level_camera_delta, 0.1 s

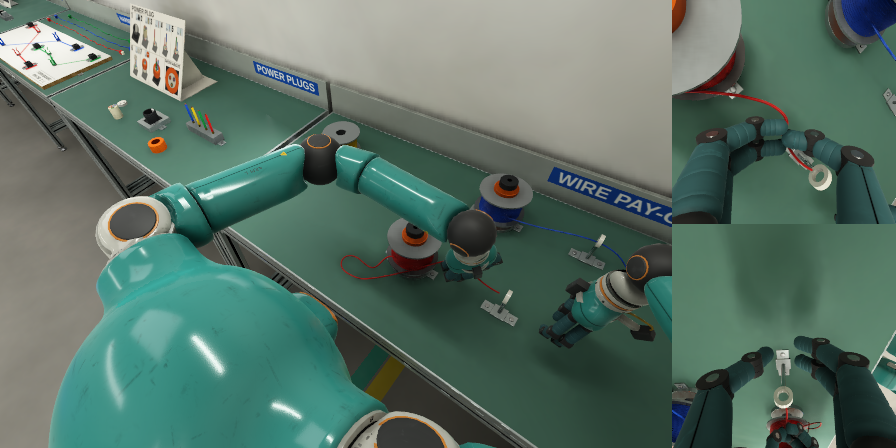R 356 666 297, -17 98 14, -64 0 -77, 22, tips 0 -20 145, 12 19 147, -12 19 146. L 228 662 421, 24 92 30, 96 -27 6, 0, tips 0 7 128, 12 -5 130, -12 -5 130. Base. Camera 744, -7 76 65, 100 9 0

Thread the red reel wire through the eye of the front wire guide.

R500500500500500500501t500500500i500500500m500500500 L508499493500500500500t500499500i500502499m500501500 B500500500
